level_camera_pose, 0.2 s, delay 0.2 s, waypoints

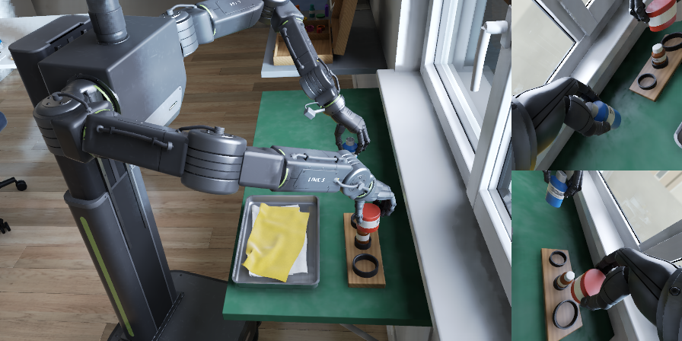R 194 742 789, 0 100 1, 78 -1 63, 43, tips 12 6 105, 17 62 105, 3 62 105, -10 56 102, -23 57 92. L 189 738 1036, 0 100 0, -90 0 43, 33, tips 12 -14 105, 18 -60 106, 4 -61 105, -10 -54 102, -23 -56 92. Base. Camera 901, -5 61 79, 100 9 0
R549686447500600501578499563043t500500500i500500500m500500500r500500500l500500500 L547684509500600500410500543033t500500500i500500500m500500500r500500500l500500500 B500500500

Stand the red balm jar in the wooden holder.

R549685447499600500578501563029t501518498i500488498m500493498 L547684509500600500410500543019t502481496i499511498m500506498 B502479492
